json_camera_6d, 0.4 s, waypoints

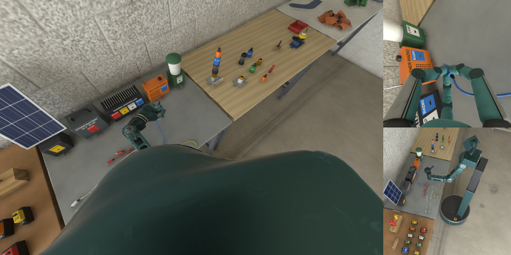R -185 -108 835, 30 -30 90, -29 88 39, 5, tips 0 -9 150, 11 6 150, -9 5 151. Base. Head -25 64. Camera 786, 0 -44 -90
{"arm": {"position": [-0.185, -0.108, 0.835], "rotation": [0.909, 0.376, -0.178, -0.285, 0.876, 0.390], "gripper": 0.005, "thumb": [0.000, -0.009, 0.150], "index": [0.011, 0.006, 0.150], "middle": [-0.009, 0.005, 0.151]}, "base": [0.000, 0.000, 0.000], "head": [-0.437, 1.120]}

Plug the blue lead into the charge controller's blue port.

{"arm": {"position": [-0.199, -0.106, 0.833], "rotation": [0.920, 0.355, -0.169, -0.269, 0.882, 0.387], "gripper": 0.013, "thumb": [0.000, -0.006, 0.149], "index": [-0.020, -0.001, 0.128], "middle": [0.023, -0.003, 0.127]}, "base": [-0.003, 0.000, -0.013], "head": [-0.436, 1.120]}
